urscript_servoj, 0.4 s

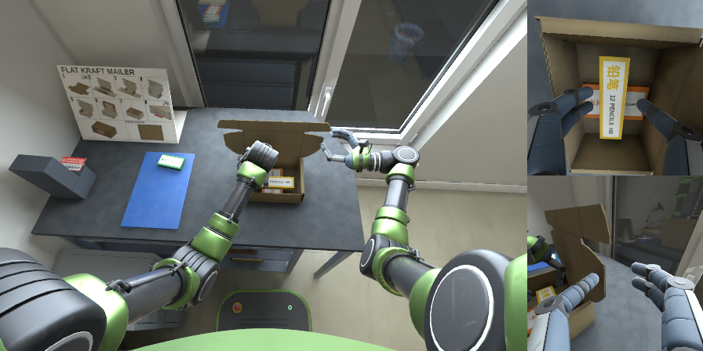R joints 25 17 70 79 -109 -8, 632 -227 1016, 72 69 -11, 70 -70 13, 46, tips 0 -32 146, 12 31 147, -12 31 147. L joints -28 13 88 -17 -63 -154, 564 -1 895, 1 0 -100, 100 -8 1, 60, tips 0 39 145, 12 -38 147, -12 -38 146. Torso joints 710. Base. Head 0 60. Camera 101 -1 1699, 50 0 -87, 0 -100 0
servoj([0.4451, 0.2976, 1.2269, 1.3769, -1.9017, -0.1375]) # right
rq_move(163) # right
set_thumb([0.000, -0.032, 0.146]) # right
set_index([0.012, 0.031, 0.147]) # right
set_middle([-0.012, 0.031, 0.147]) # right
servoj([-0.4840, 0.2201, 1.5307, -0.2905, -1.1034, -2.6875]) # left
rq_move(133) # left
set_thumb([0.000, 0.039, 0.145]) # left
set_index([0.012, -0.038, 0.147]) # left
set_middle([-0.012, -0.038, 0.146]) # left
set_torso([0.710])
set_base([0.000, 0.000, 0.0000])
set_head([0.0007, 1.0474])

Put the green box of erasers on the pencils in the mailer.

servoj([-0.4838, 0.2249, 1.5743, -0.2833, -1.1525, -2.7043]) # left
set_base([0.000, 0.000, -0.0003])
set_head([-0.0020, 1.0470])
